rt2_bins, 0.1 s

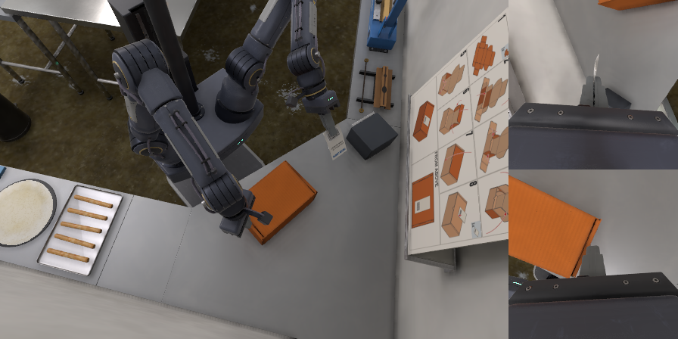R 480 -152 144, 18 10 -98, 48 -88 0, 0. L 444 219 183, 74 -7 -67, -67 8 -74, 0. Base. Camera 649 -256 948, -32 26 -91, 66 75 -2

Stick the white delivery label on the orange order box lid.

0 128 128 128 128 128 128 255 129 109 129 128 128 128 255 128 128 128
